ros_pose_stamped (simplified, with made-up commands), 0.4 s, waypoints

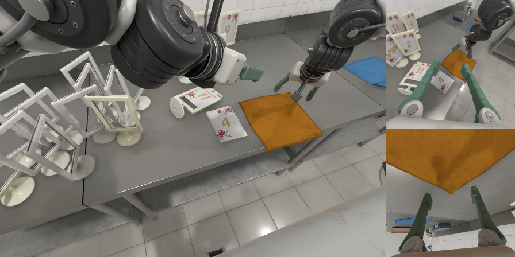R 561 -557 64, 33 -33 -88, 70 71 -1, 106. L 483 -228 295, 41 -75 -52, -88 -47 -1, 60. Camera 204 -23 515, 56 -18 -81, -31 -95 0
right_pose: {position: {x: 0.5611, y: -0.5574, z: 0.0638}, orientation: {x: 0.367, y: 0.898, z: -0.095, w: 0.222}}
right_gripper: {position: 0.1062}
left_pose: {position: {x: 0.4835, y: -0.2281, z: 0.2947}, orientation: {x: 0.748, y: -0.448, z: 0.422, w: 0.249}}
left_gripper: {position: 0.0602}

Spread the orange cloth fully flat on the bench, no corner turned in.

right_pose: {position: {x: 0.5611, y: -0.5574, z: 0.0636}, orientation: {x: 0.370, y: 0.897, z: -0.093, w: 0.222}}
left_pose: {position: {x: 0.4921, y: -0.2027, z: 0.3051}, orientation: {x: 0.749, y: -0.449, z: 0.419, w: 0.249}}
